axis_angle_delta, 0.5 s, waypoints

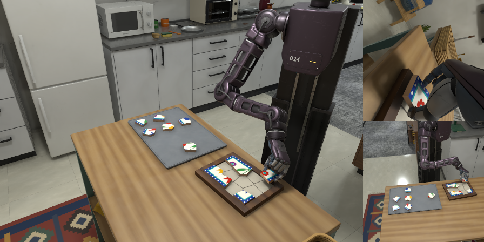R 414 42 51, 41 -25 -88, 52 86 0, 27, tips 13 11 105, 13 63 105, 5 36 54, -8 33 49, -17 33 44. Base. Camera 1174 198 683, -71 -49 -50, -56 83 -2

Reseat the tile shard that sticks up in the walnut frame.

position: 2.5 -1.0 -0.2; rotation: -0.03 0.00 1.00 5.3; gripper: 1.2; thumb: 0.0 1.1 -0.1; index: 0.1 -1.1 -0.1; middle: 0.0 0.2 -0.2; ring: -0.1 0.2 -0.2; little: 0.0 0.2 -0.2
base: 0.0 0.0 0.0
